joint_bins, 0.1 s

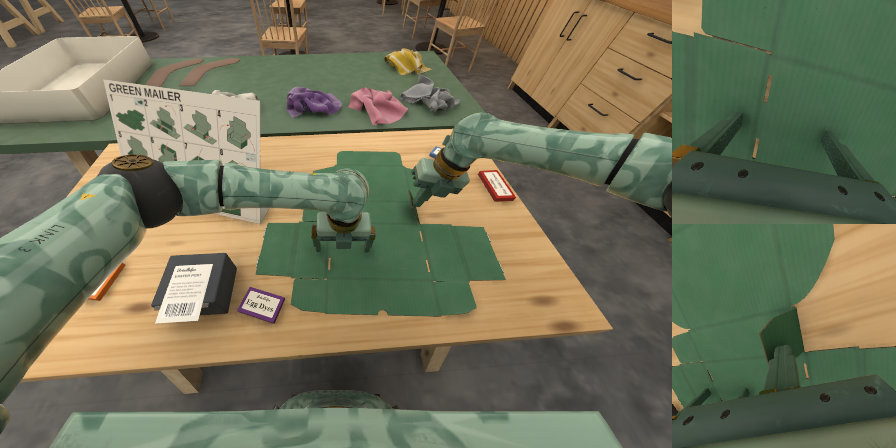R joints 93 40 -101 80 114 -72 60, 581 -213 64, 9 22 -97, -2 -97 -22, 0. L joints 86 7 -102 84 98 -89 107, 473 -16 15, 9 0 -100, -1 -100 0, 110. Torso joints 284. Base. Head 0 53. Camera 160 0 531, 60 0 -80, 0 -100 0

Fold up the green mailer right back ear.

124 123 128 125 124 132 129 0 128 128 128 128 128 128 128 255 128 128 128 128 128 128
